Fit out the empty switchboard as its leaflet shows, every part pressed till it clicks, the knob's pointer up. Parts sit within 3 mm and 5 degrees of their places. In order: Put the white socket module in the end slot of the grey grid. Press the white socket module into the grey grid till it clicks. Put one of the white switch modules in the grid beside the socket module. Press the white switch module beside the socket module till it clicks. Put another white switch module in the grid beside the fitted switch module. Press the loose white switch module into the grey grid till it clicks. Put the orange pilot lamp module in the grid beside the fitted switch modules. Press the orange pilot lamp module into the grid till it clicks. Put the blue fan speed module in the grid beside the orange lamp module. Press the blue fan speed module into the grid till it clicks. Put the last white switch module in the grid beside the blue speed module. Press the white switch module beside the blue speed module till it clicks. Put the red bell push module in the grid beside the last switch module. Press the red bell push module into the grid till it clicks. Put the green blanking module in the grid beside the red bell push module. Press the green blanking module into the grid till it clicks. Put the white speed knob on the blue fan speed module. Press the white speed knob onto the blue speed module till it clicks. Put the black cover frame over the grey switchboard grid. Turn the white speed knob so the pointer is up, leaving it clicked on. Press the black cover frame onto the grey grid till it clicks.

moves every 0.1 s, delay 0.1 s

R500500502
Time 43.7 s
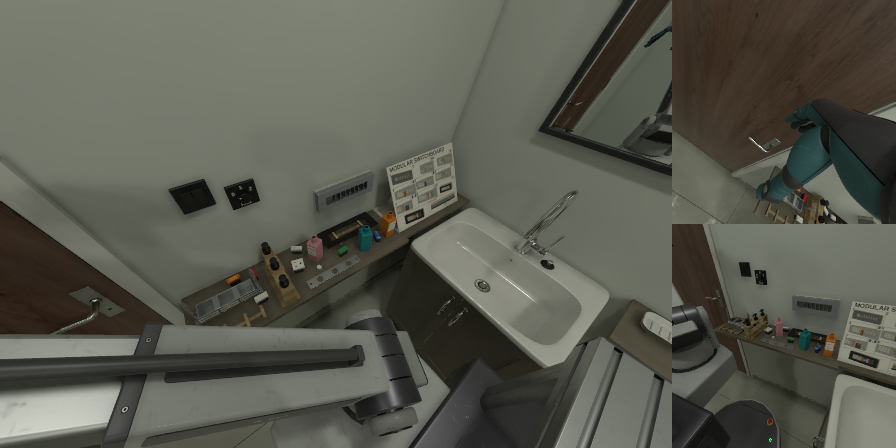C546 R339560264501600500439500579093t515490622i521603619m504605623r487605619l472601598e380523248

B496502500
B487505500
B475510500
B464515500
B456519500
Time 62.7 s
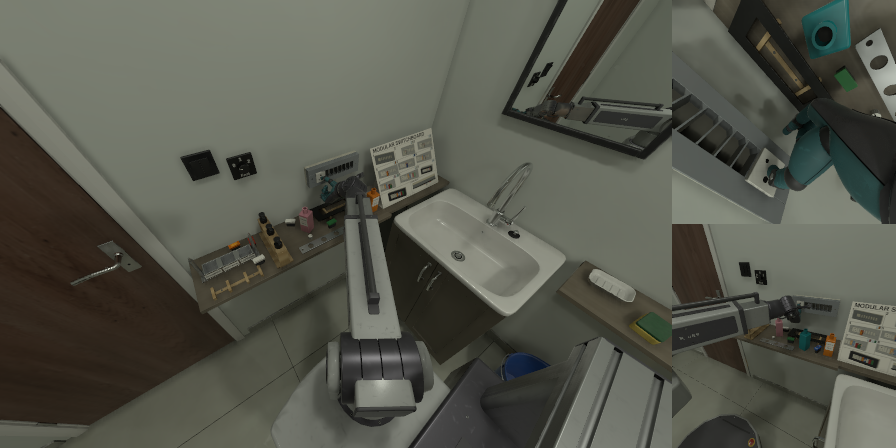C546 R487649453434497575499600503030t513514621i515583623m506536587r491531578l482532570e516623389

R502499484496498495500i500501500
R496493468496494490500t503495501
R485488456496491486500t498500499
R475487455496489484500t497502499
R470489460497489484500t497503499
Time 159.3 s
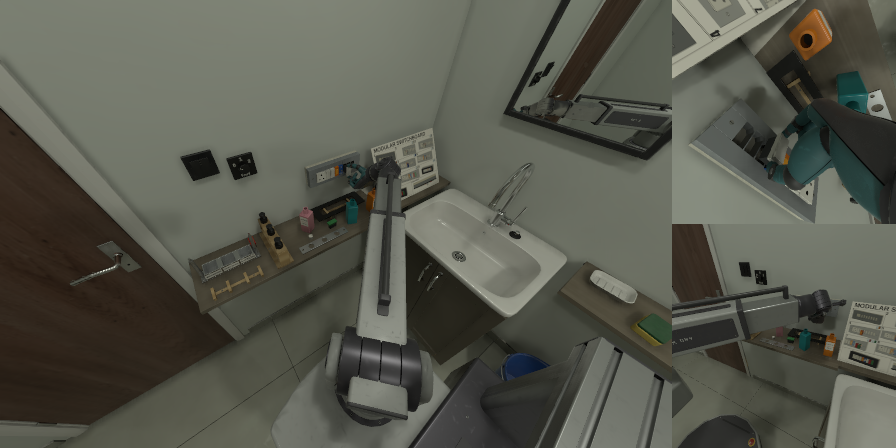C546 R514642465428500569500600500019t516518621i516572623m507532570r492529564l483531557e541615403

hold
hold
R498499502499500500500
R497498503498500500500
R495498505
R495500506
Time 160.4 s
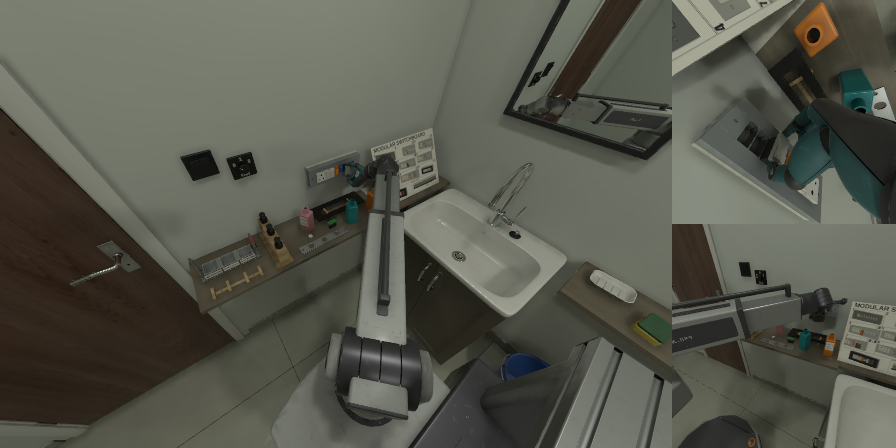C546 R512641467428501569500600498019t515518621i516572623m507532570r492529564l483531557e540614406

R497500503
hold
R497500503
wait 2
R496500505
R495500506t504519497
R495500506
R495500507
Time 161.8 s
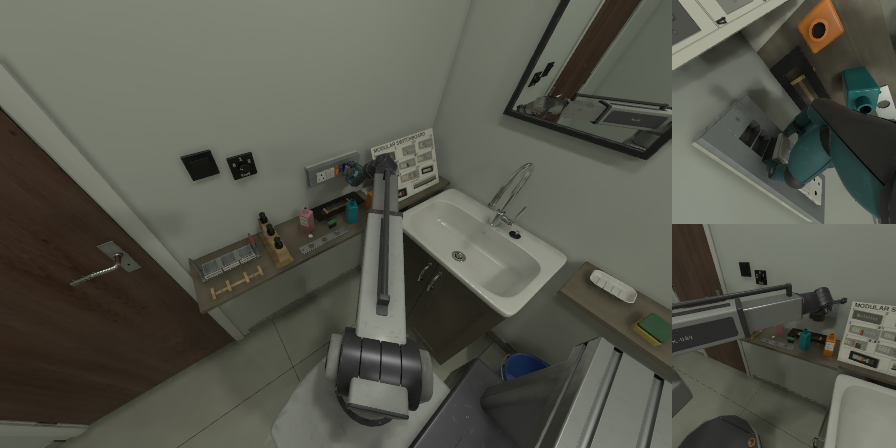C546 R511642469428502569500600498018t515519622i516571623m507532570r492529564l483531557e539614408

R508500488
R508500488
R504500493
R500500497
hold
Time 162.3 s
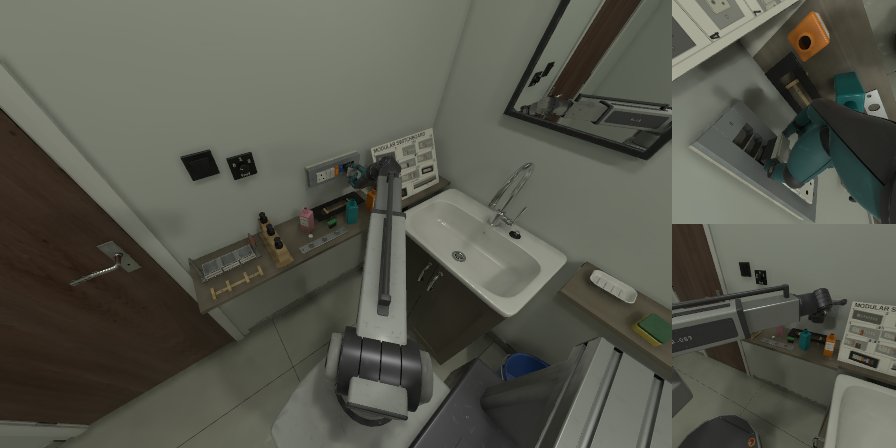C546 R514642465428502569501600498018t517519622i516571623m507532570r492529564l483531557e541614404

hold
Rt501519495
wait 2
R497497504493500495500
R495495508488500491500
R493496510490500493500
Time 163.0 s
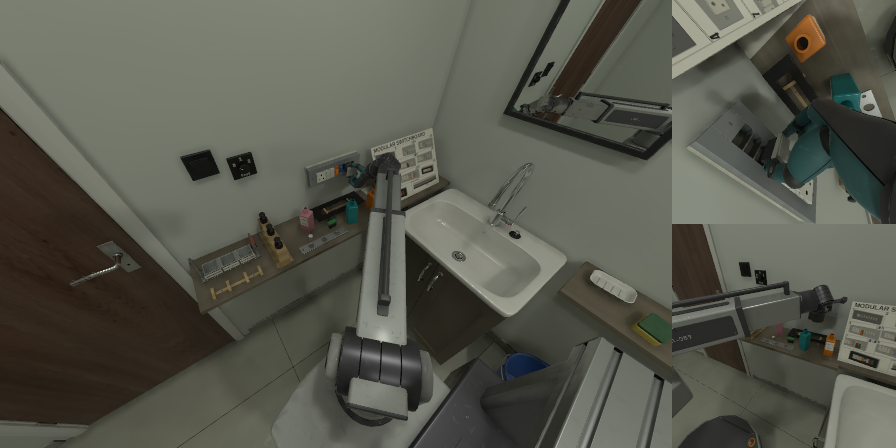C546 R513641465428510569505599491018t517519622i516571623m507532570r492529564l483531557e540612405

R494498508t500518496i502480496
R496500506
R498501504
R499502503
R499501503
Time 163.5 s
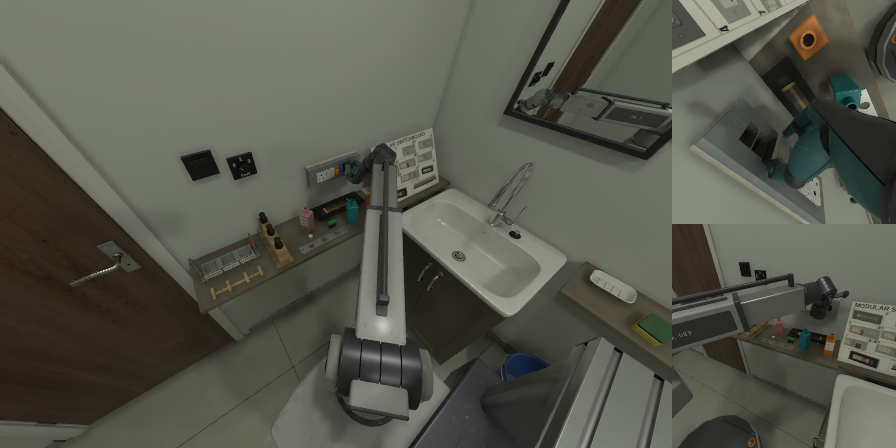C546 R512641468429517568509598485018t515519622i516570623m507532570r492529564l483531557e537607411

R498501504
R497500503
R496500503
hold
hold
R501500498
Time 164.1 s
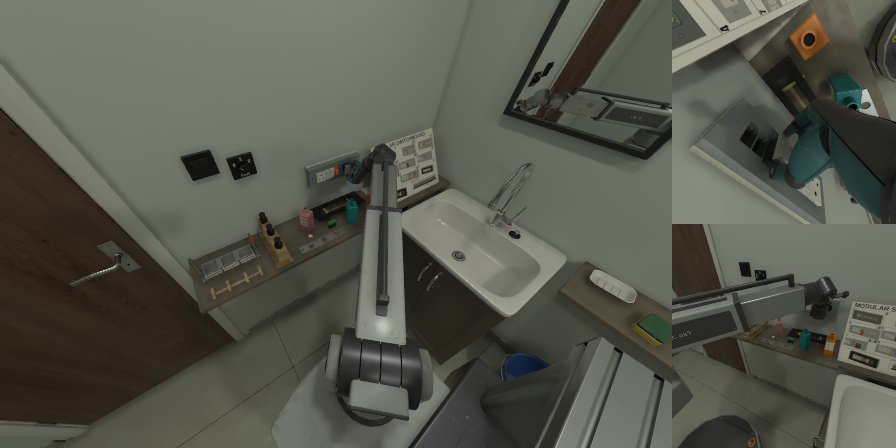C546 R512641469429517568509599485018t514519622i515571623m507532570r492529564l483531557e537607412

R504500492
R505500492
R503500494
R501500498
R500500499
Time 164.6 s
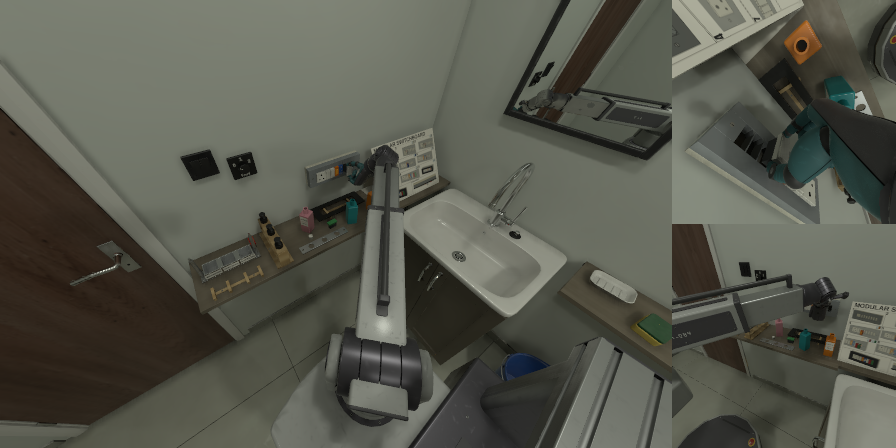C546 R514641465429517568509599485018t515518622i516571623m507532570r492529564l483531557e539607408

hold
hold
hold
R497502503499501501500
R494504506
R493503507499501501500
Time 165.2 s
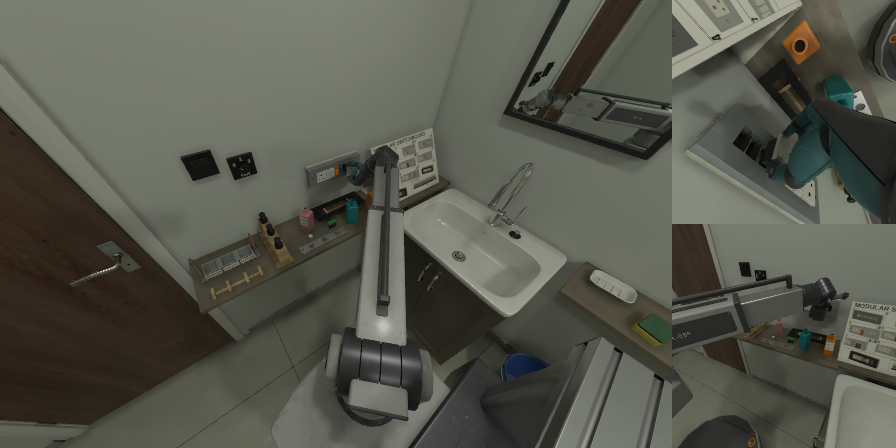C546 R513641466429517569508598484018t515518622i516570623m507532570r492529564l483531557e539607409

R494501506
R497500505
R499501504
R499502504
R499502503
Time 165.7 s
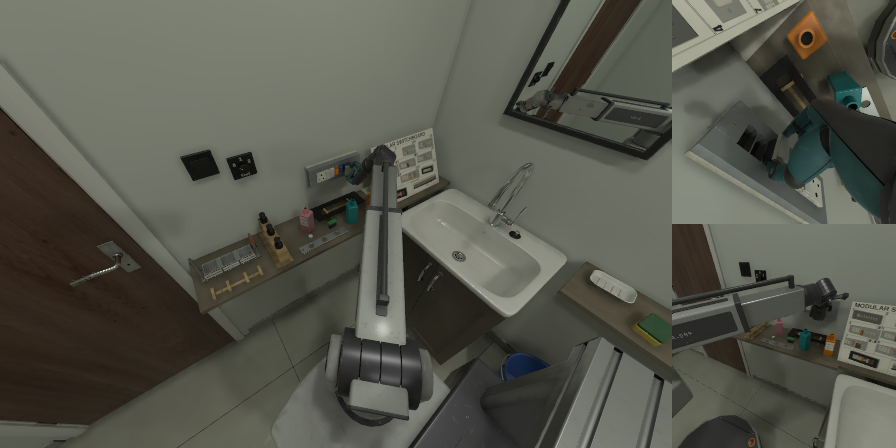C546 R512642468429517569507598484018t515518622i516570623m507532570r492529564l483531557e537608411

R498500503
Rt503520495
R498500502
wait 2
R498500502
R496500504t503515497i502486497
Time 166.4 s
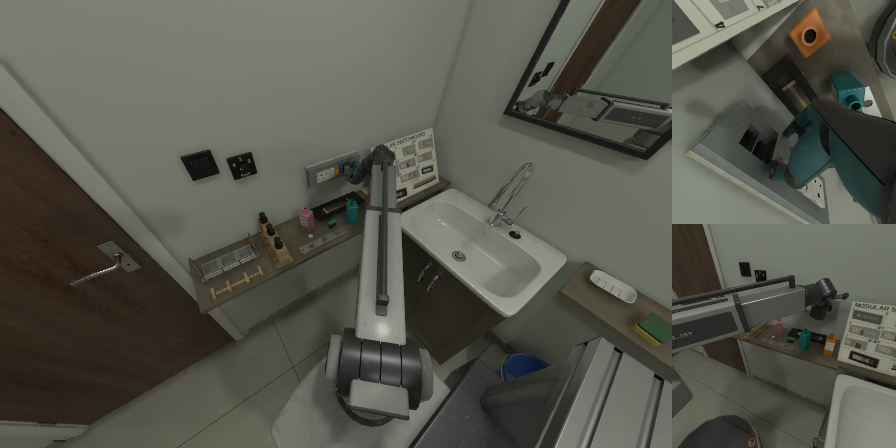C546 R511642469429517569507598484018t514518622i516570623m507532570r492529564l483531557e537608412

R496500504t501505499i500495499r500500499
Rt500499500i500499500r500500499
Rt500498500i500499500r499500500
Rt501498501i501499500r499500500
Rt501497501i500499500r500500499
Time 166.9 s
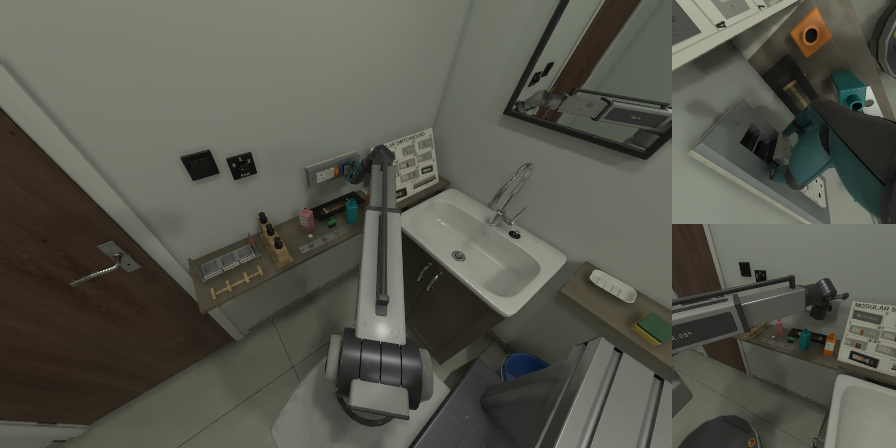C546 R511642470429516569507599484019t513518621i515573623m507532570r492529564l483531557e536608413

Rt501495501i500501500r500500499
Rt502490501i500508500m500500504r500500503l500500504
Rt502488501i500511500m500501507r500501506l500500505
Rt502487501i499508500m500502511l500500506
R498500502t503486501i500502500m500502511l500501508
R504499493t503486501i500499500m499503508r499501503l500501505
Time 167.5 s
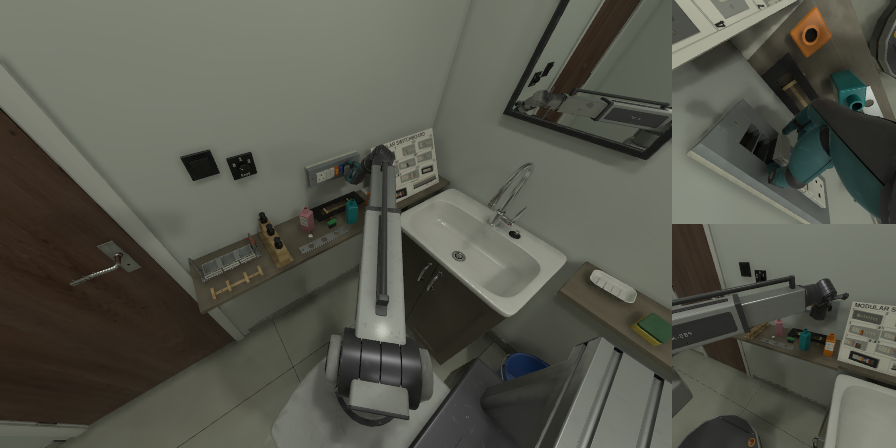C546 R511642470429516569507599484027t514516621i515583623m507533577r492530570l483531561e536609413

R509500484500500500500t503487501m500501503r499501503l500502504
R510503483502500501500t501499500m500501503r499501503l500501502
R507507488505500503500t499507500m500501502r500501503l500501502
R501517496508500505500t499509500r500501503l500500502
R497525502511500507500
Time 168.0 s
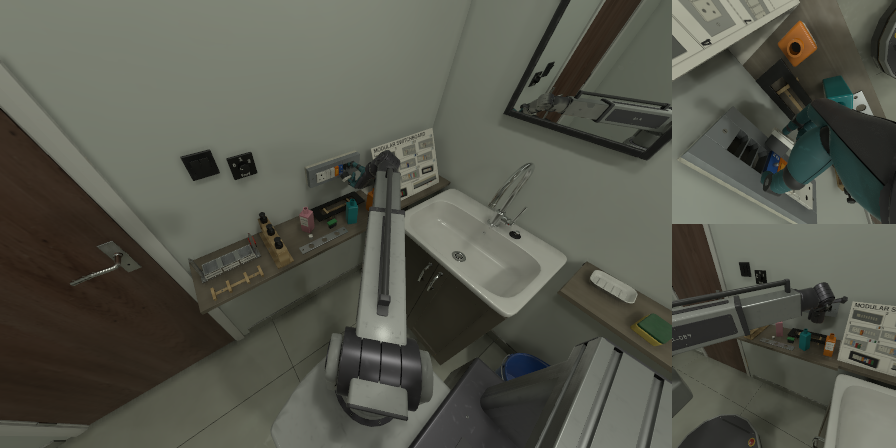C546 R515644463429512570505599488038t516506622i515583623m507536586r491531575l482532567e540611405

R495519506508500505500m500500501r500500502l501500503
R494507507
R493501508
R493500509l500500501
R493500509
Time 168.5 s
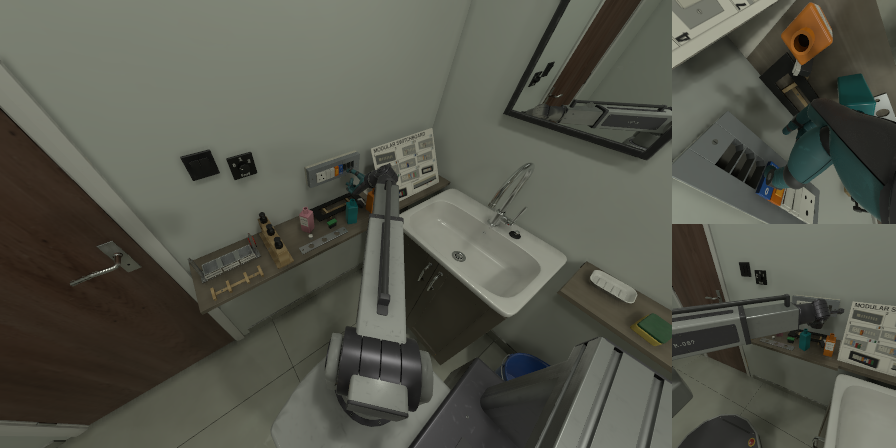C546 R513650466429500570498600499032t515512622i515583623m506536587r492532578l482532570e540622404

R494500509
R495500508
R495500507
R496500505
hold
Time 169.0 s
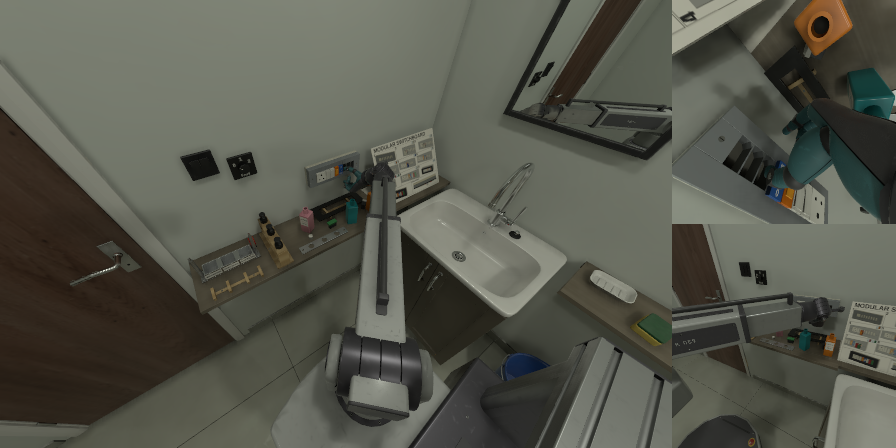C546 R510650470429500570498600498032t515512622i515583623m506536587r492532578l482532570e538621408

hold
hold
R507499488501501497500t500503500i500497500
R516498477502500493500t500504499i500496500m500500499
R521495473505498486500t500510499i500490500m500499497r500499497l501500498
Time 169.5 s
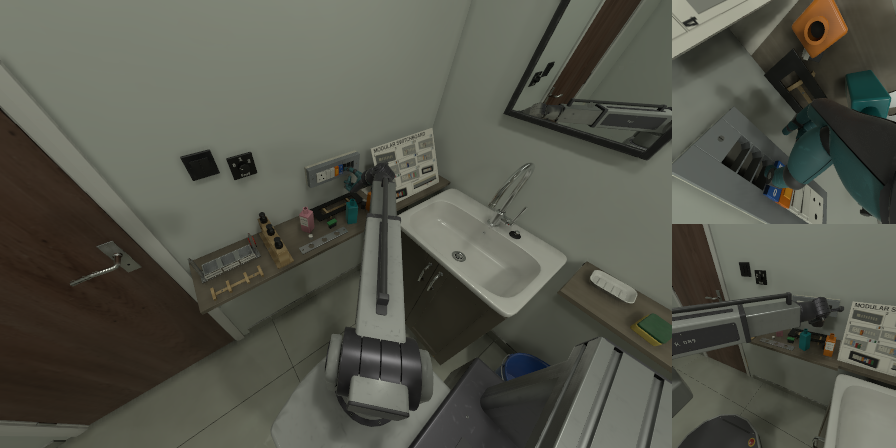C546 R512650467429501571501600499030t515513622i516581623m506536587r492532578l482532570e538621407

R521494478506495479500t500501500i500499500m500501500r500500499l501500500
R518493484506493476500t500502500i500496500m500500501
R514493489506492475500t500497501i500504500r500500501
R511494493505491475500t500498500
R509495495504491476500l500501501
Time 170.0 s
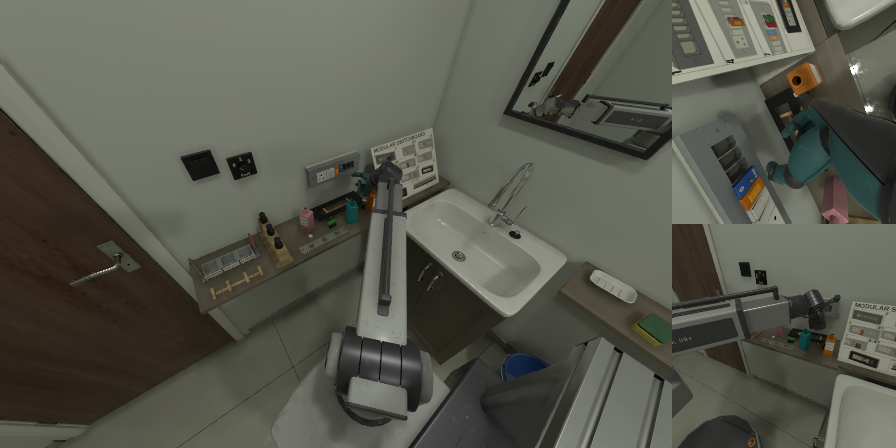C546 R522647457426522564538592512024t515517622i516577623m506536587r492531578l482532570e540614395

R508496497503491476500
R507497498503490476500
R506498499502489476500
R505498499501489476500
R504498500500490476500
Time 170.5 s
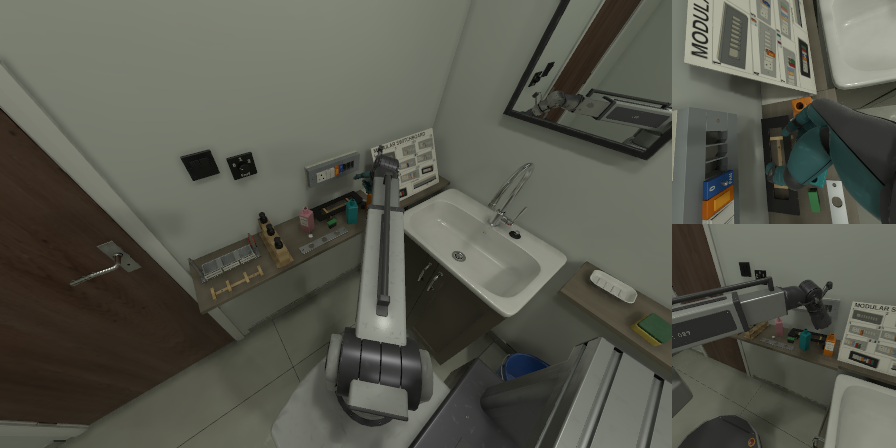C546 R527647455431551551570566527027t515516622i516579623m506536587r492531579l482533571e536608394

R503499501500489477500
R502500501499489477500
R502501501498489477500
R501501502498489477500
R501502502497488477500
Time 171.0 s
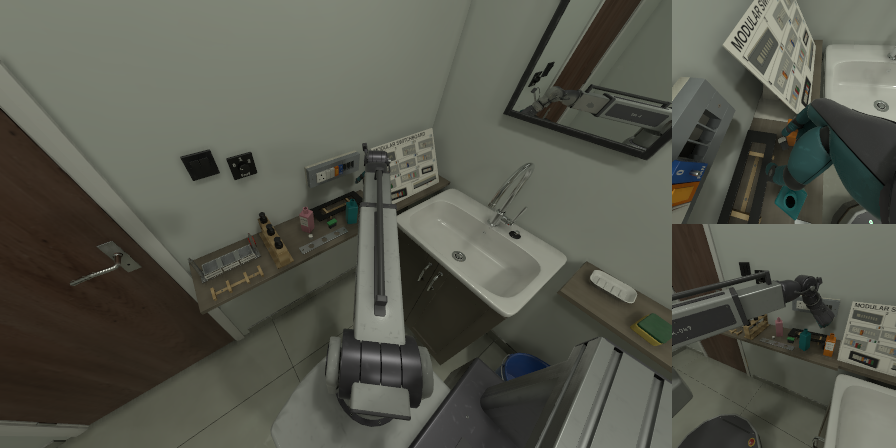C546 R529648454450578537584533542027t515516622i516579623m506536587r492531579l482533571e529604396

R501503503496488477500
R501503503496489477500
R500504504495489477500
R499505504494489477500
R499507504494489478500
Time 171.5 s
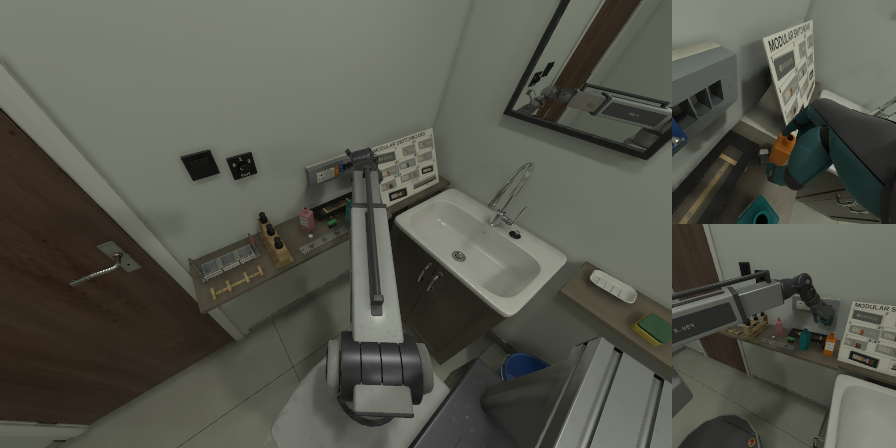C546 R532650455481596522580502560027t515516622i516579623m506536587r492531579l482533571e520605399

R499508505493489478500
R498509506492489478500
R498510506492489478500
R498512506491489478500
R498514507490490478500
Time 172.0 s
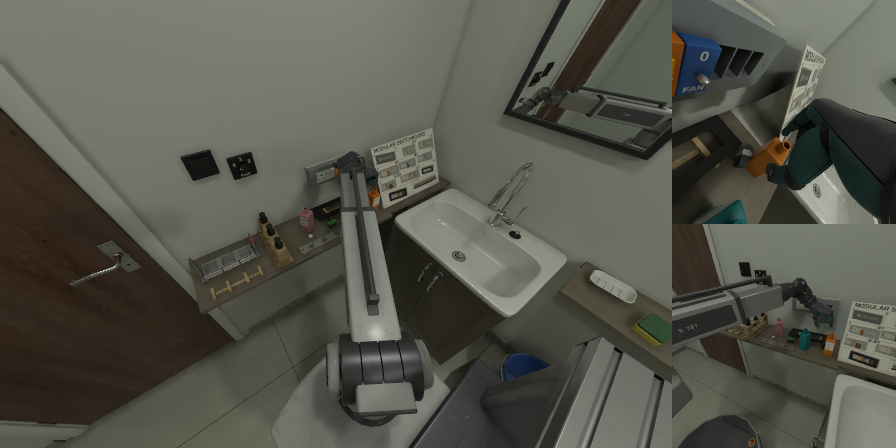C546 R533654457518598508563483576027t515516622i516579623m506536587r492531579l482533571e510610404

R498517509490490479500
R497521510489490479500
R496526511488490479500
R495530513488491481500
R497531511491494488500
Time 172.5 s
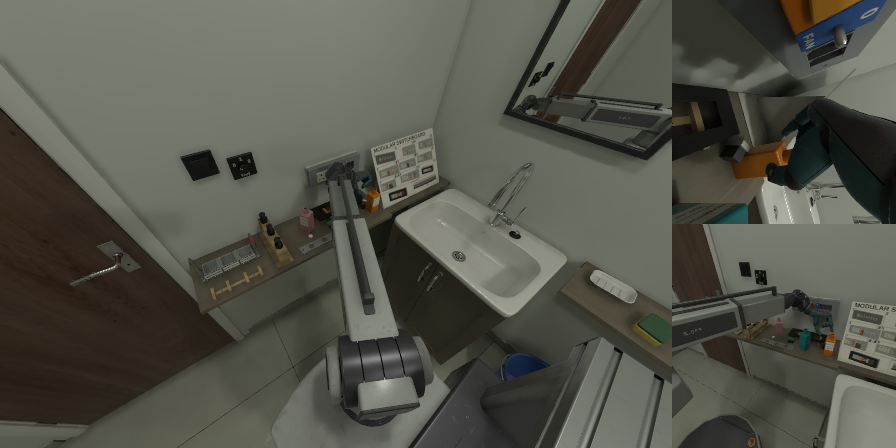C546 R533665461553584495539480590027t515516622i516579623m506536587r492531579l482533571e501623412

R498528507494498495500
R499518503
R499508501499500500500
hold
R499501500
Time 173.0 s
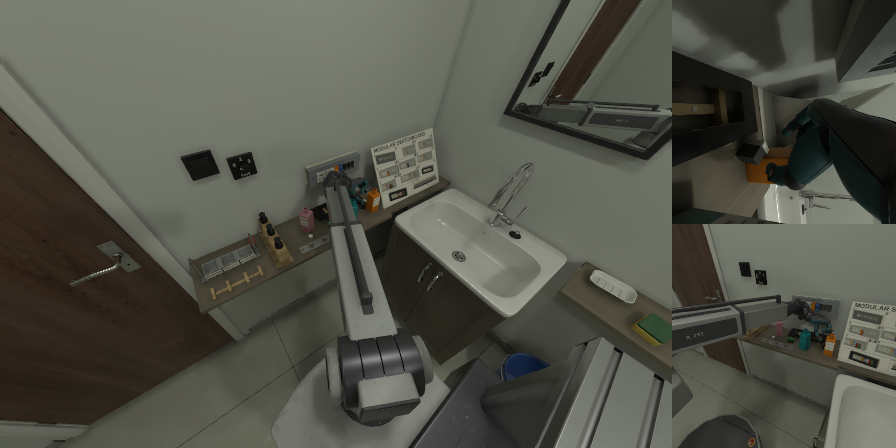C546 R532675464560579491535485592027t515516622i516579623m506536587r492531579l482533571e497634417

hold
hold
R500500501
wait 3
R500506500499499496500t500501500
R501512499498498493500t500507499i500495500m500500499r500500498l500500499
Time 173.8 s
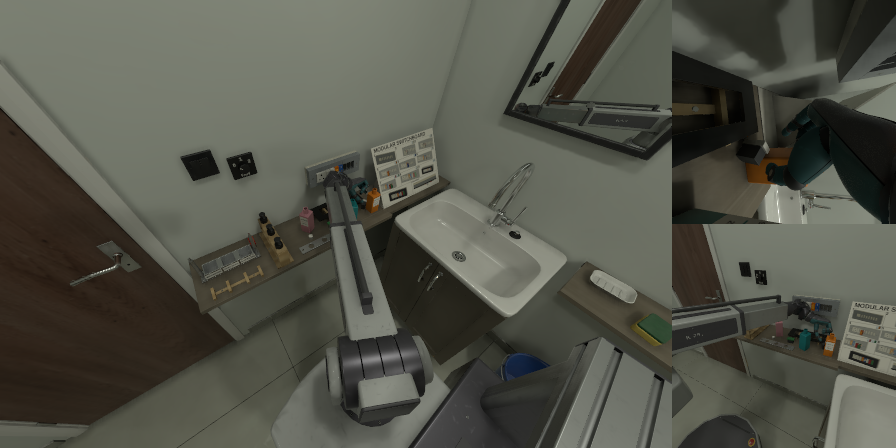C546 R532675464560580491535485592027t515516622i516579623m506536587r492531579l482533571e498634417

R502516499498497492500t500501500i499500500m500501500r500500499l501500500
R502516499498498493500t500503500i500498500
R501517499499499495500t500498501i500501500l500500501
R500514500
R499509500
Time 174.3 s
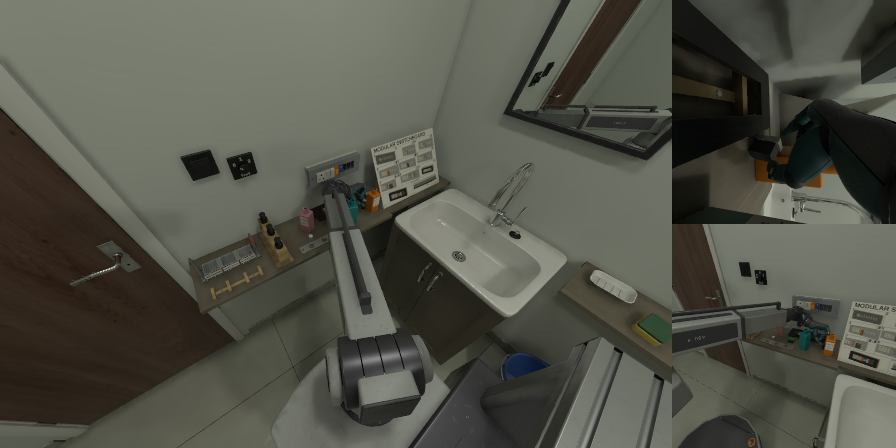C546 R534682463569572491530484594023t515519622i515577623m506537587r492532578l482532570e496644416

Rt500499500
hold
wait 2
R500501501t500502500i500502500
R500502501t500505500i500499500
hold
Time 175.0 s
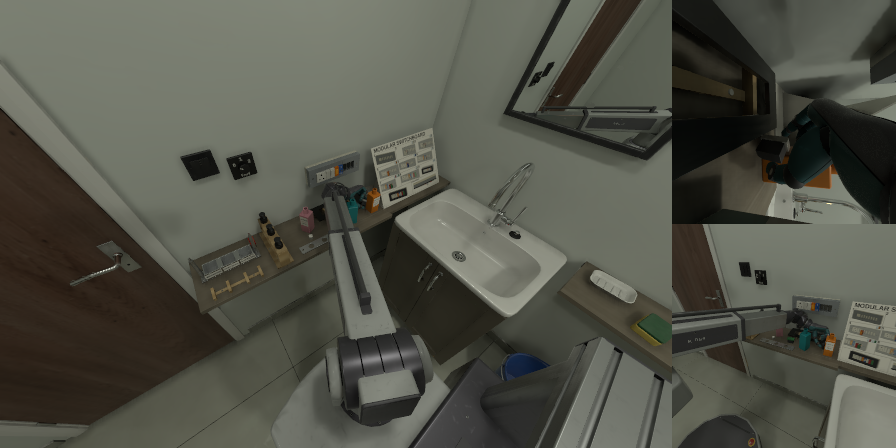C546 R534685463569571491530483594025t515518622i515578623m506537587r492532578l482532570e496646416

Rt500505500
Rt500504500
Rt500504500i500498500
Rt500504500i500495500
Rt500504500i500492500
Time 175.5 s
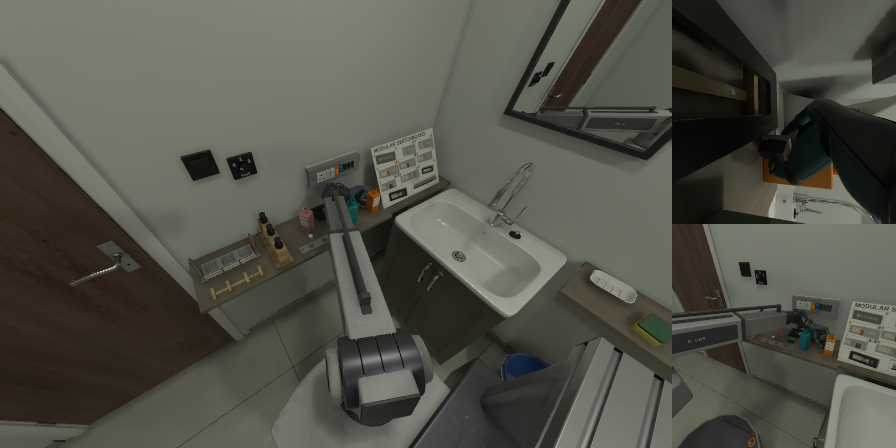C546 R534685463569571491530483594017t515524622i516576623m506537587r492532578l482532570e496646416

Rt500500499
Rt500508498i500491499m500499499r500499499l501500499
Rt501517495i501485498m500498496r500499496l501499496
Rt502523492i502481496l502499496
Rm500498496r500499496l502499496
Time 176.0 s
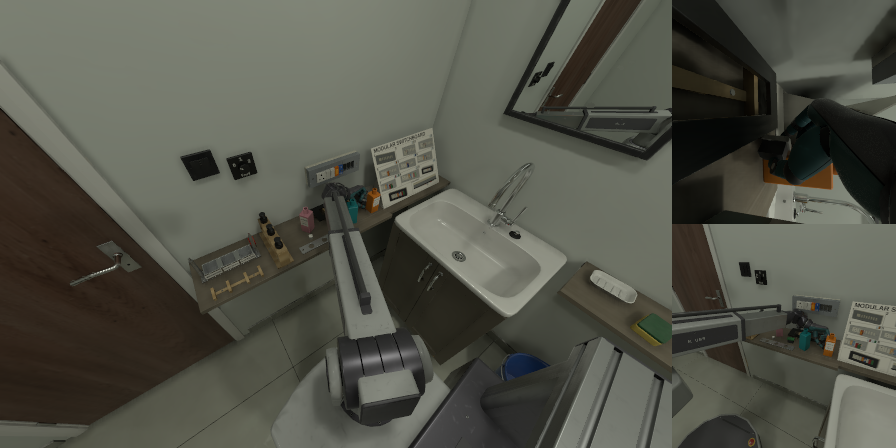C546 R534685463569571491530483594013t515525622i515570623m506536586r492531577l482532569e496646416

Rt502524492i503480496m500498496r500499496l502500496
Rt501523493m500498496r500499496l501499496
Rm500499496r500499496l501499496
R499492499m500499496r500499496l501499496
R497478498502499501500i503481496m500499496r500499496
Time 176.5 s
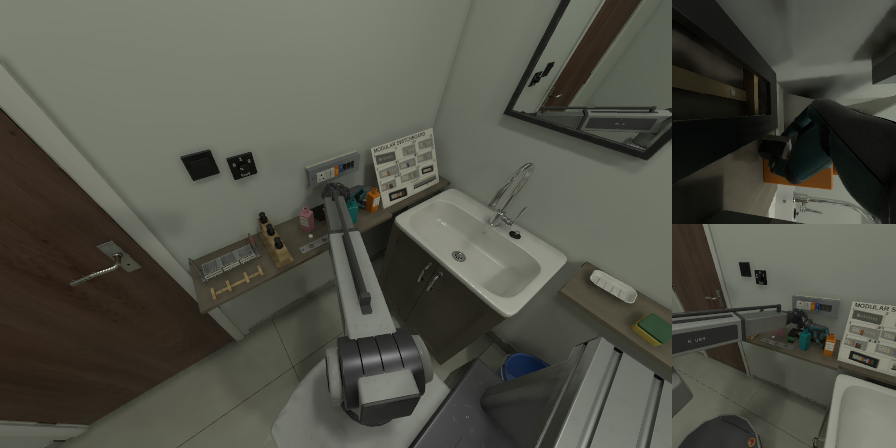C546 R534685463569571491530483594011t515525623i515569623m507533579r492529571l484530562e496646416

R495469497499497505500m500499496r500499496l500500498
R493469496492493510500t502523492m500499496r500499496
R494474495487490512500m500499496r500500496l500501499
R495481495487488513500
R496487496487487513500i502482496m500500497l500501499
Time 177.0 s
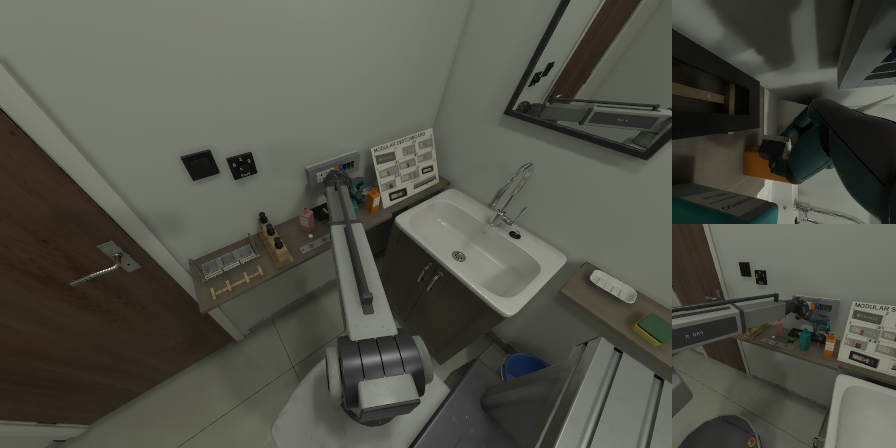C546 R531672461561578490522495597010t515525623i516568623m507532573r492528566l483530558e499630414

R498490496488486513500
R499492496490485513500m500501498r499501497
R499494495492484513500
R499495496493482513500
R500497496495482513500
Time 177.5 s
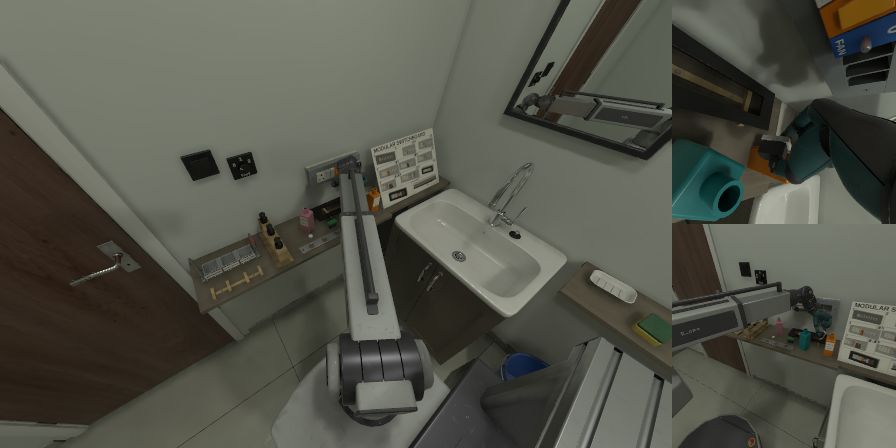C546 R529667459545589488494517598010t515525623i516568623m507532570r492529564l483531556e511617413

R501498495497482513500
R501498495499481513500
R501499495501481513500
R502500495503482513500
R502501494505482513500
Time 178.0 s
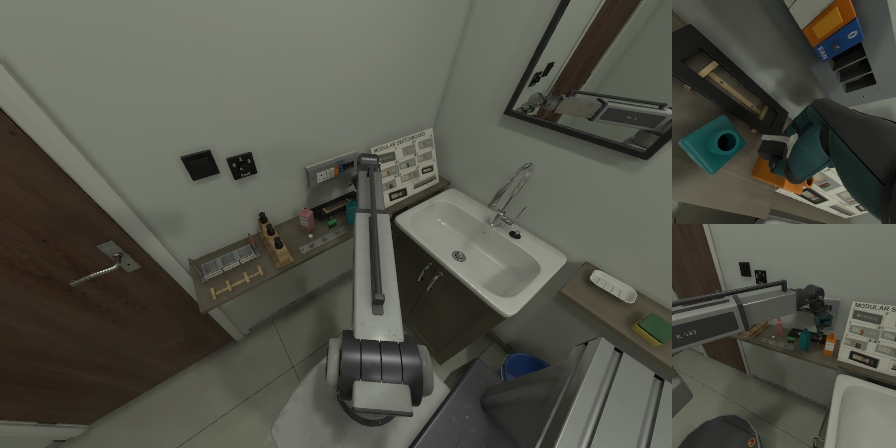C546 R529666456527596496458515589010t515525623i516568623m507533570r492529564l483531556e527613410

R502502494507482513500
R502502494509483512500
R503503494510484512500
R503504494512486512500
R503505494514487512500
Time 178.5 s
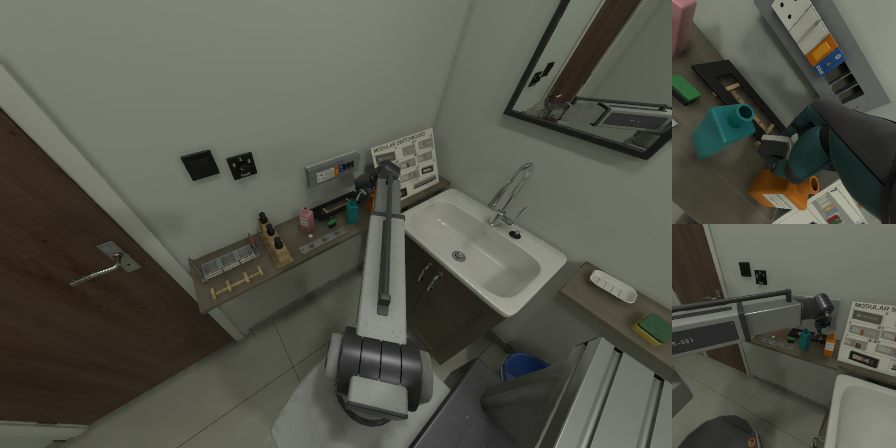C546 R529666454503599515430491571010t515525623i516568623m507533570r492529564l483531556e543618405

R503506493515489511500
R504507493517491511500
R504508492518493511500t504524492r500500499
R503508492519494510500
R503509492520496510500
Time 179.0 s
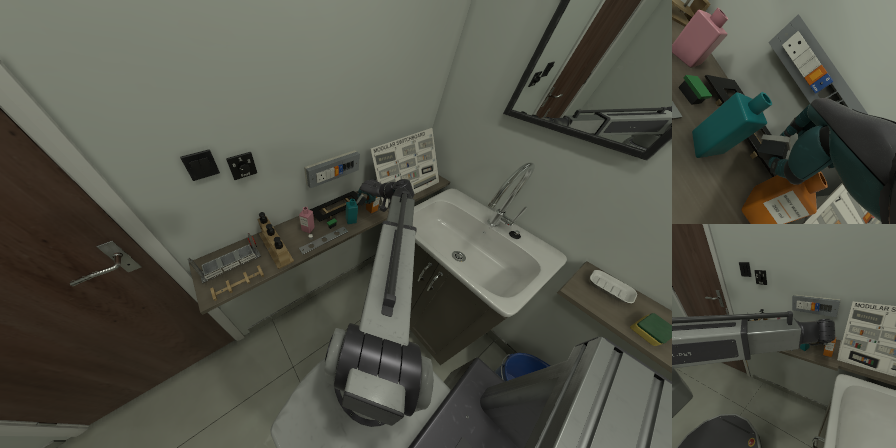C546 R530668451479588542424458549010t515525623i516568623m507533570r492529564l483531556e555632396

R504511492520499510500
R504513491520502509500
R504515490520504508500
R505518489519507507500
R506522489518510507500
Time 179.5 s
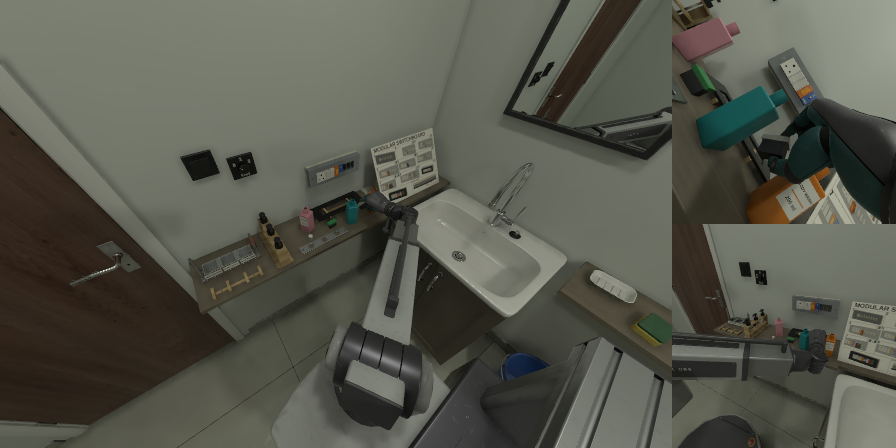C546 R532673447466562571433432528010t516525623i516568623m507533570r492529564l483531556e560653384

R507524490514510505500
R506523492507507503500t501524492
R503519495502504502500
R501513499
R499507501
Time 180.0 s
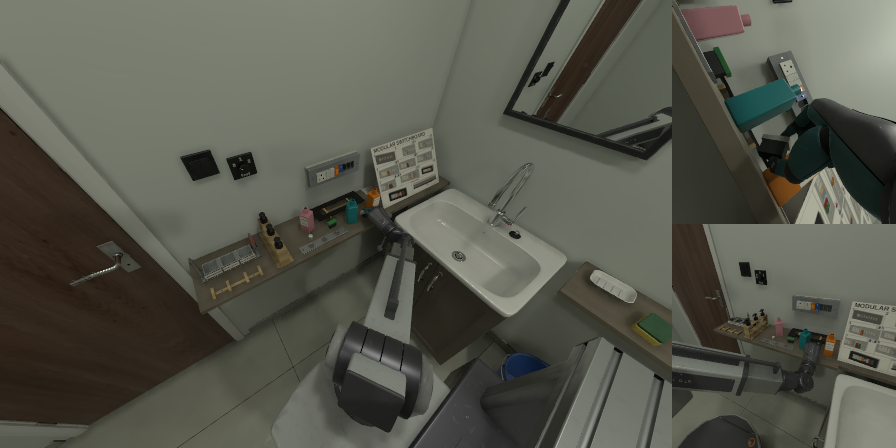C546 R536684442473543586443421522010t516525623i516568623m507533570r492529564l483531556e558671375

R499504501
R499502500
R499502500
R499502501t503524491
hold
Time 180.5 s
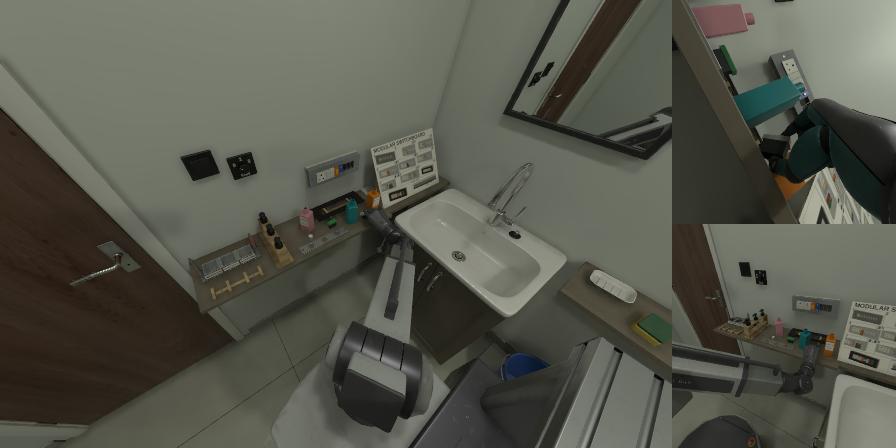C546 R536686442473543586443421522010t515527623i515570623m507533570r492529564l483531556e558673375

hold
Rt502517494i502484497
R499500501t501506498i501495499r500500499
R498499501t500499500i501500500r500500501l500500501
Ri500501500r499500500l499500500
R498498501t500499500r500500499l500500499
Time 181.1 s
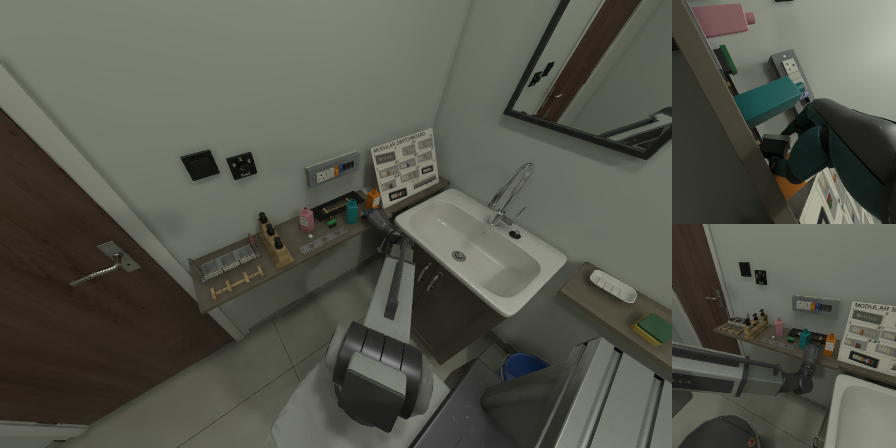C546 R535686443473544586443421522012t515525623i516572623m507533570r492529564l482531556e558673375

R498498501i499501500r500500499l501500500
R498498501t500498500i500503500l501500500
Rt500493500i500506500m500500504r500500503l501499504
R500500500m500501505r500499506l500500508
R502500499i499502500m500502511r499501509l500499508
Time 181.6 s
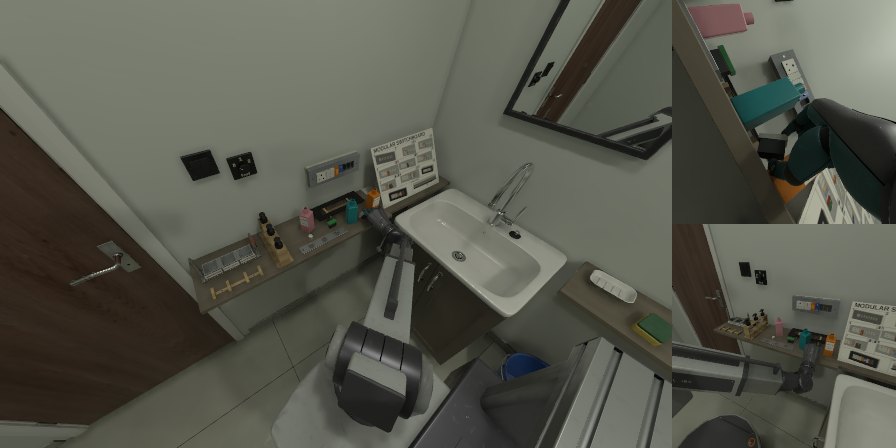C546 R535685443473544586443421522019t515521623i515577623m507533572r492529566l483531558e558672375

R504500498t500499500i499499500m500501506l500501508
R505500497i500498500m500500507r500501504
R506500497m500501506r500501503l500502505
R506500497r500501503
R507500497
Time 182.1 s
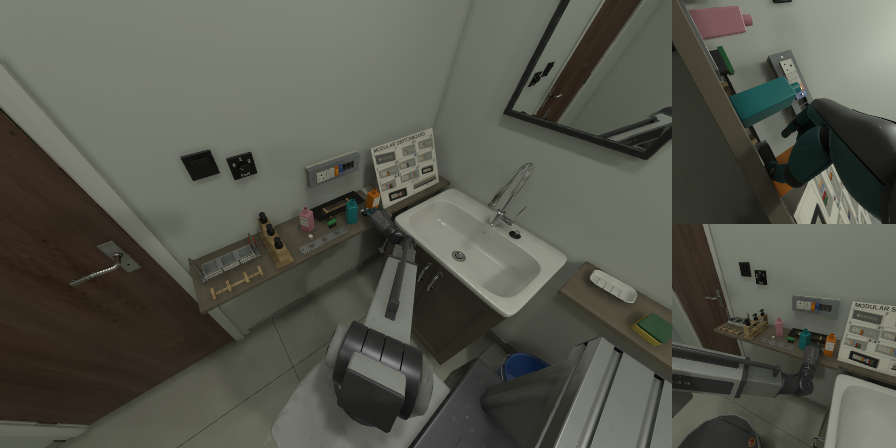C546 R538685441473544586443421522022t515518623i515576623m507534583r492530576l482532568e560672374

R508501497m499501502r500501501l500501502
R508501496m499501502
R507500496m500501502l500500502
R504500498t501499499m500501501
R502500500
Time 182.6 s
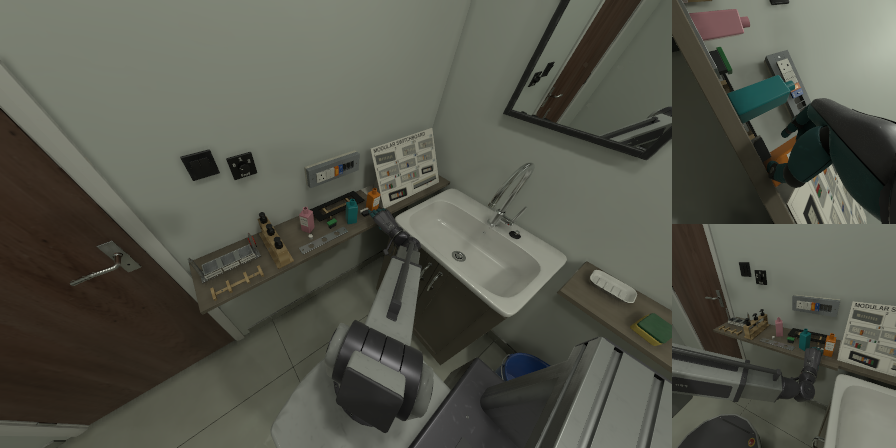C546 R542685439473543586443421522022t515519622i515576623m506536587r492531578l482532570e563672372

hold
hold
R502491499500500497500i500501500
R504483499499501494500t500496501i500505500
R503482502495501491500t500494501i500507500
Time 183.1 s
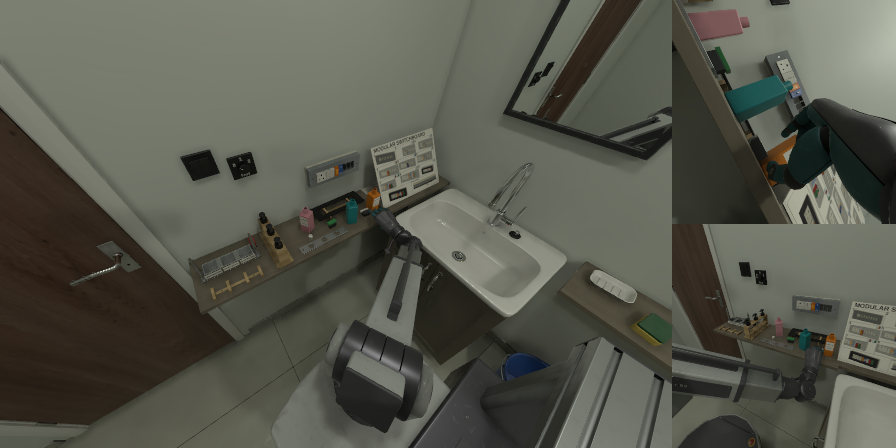C546 R543682439475544586440423522023t515518621i515577623m506536587r492531578l482532571e564671372

R501487506491500488500
R499491508490500486500t500497500
R499493507490501486500
R498494506490502486500
R497495506491503485500
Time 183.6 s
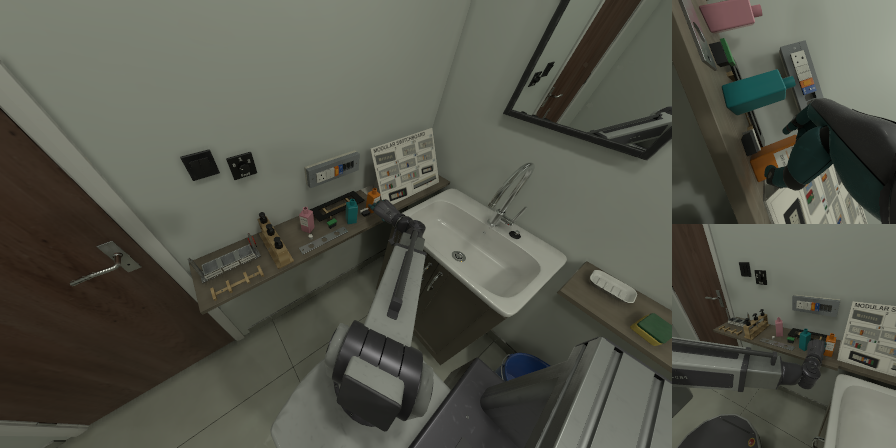C546 R544678441488562577425443534032t515513622i515583623m506536587r492531578l482532571e563655374

R496497507492504485500
R496498507492504485500
R496498507493504484500
R496500507494505484500
R494502507495505484500
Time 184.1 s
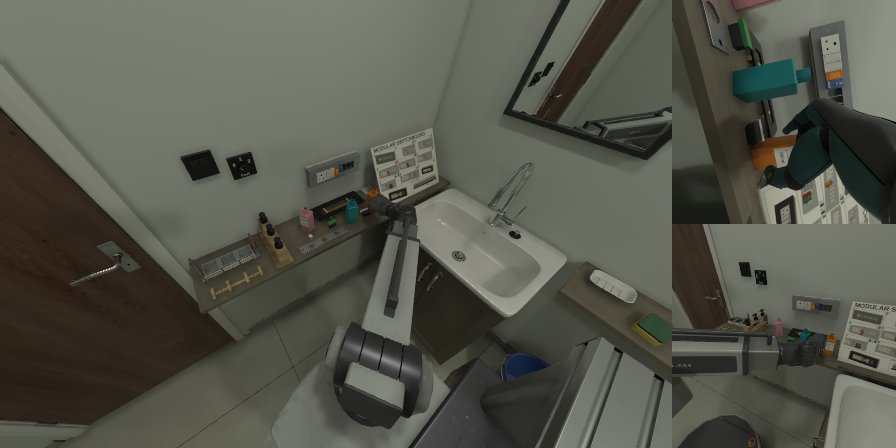C546 R544677444512573567416471546032t515512622i515583623m506536587r492531578l482532571e555642377

R493504508496504485500
R493506509497503488500
R494508509498502492500
R495507506499501495500
R497504503
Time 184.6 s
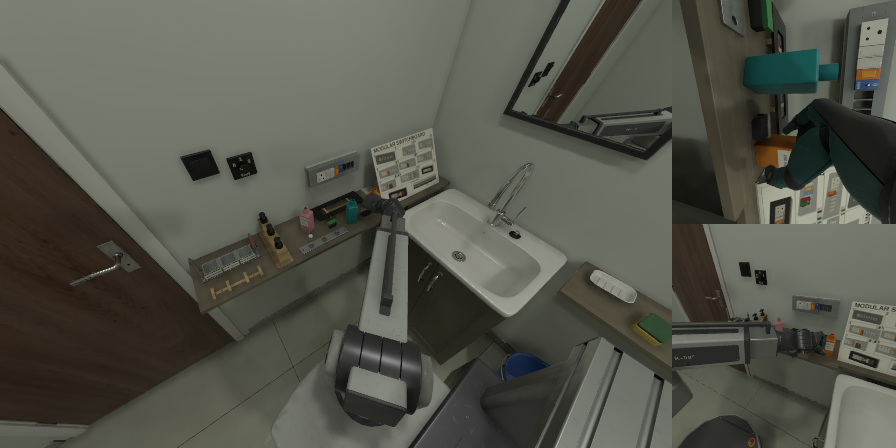C546 R542680448531572562415492552032t515513622i515583623m506536587r492531578l482532571e545639381

R498502501
R499501501
hold
hold
R495506506
R492512511
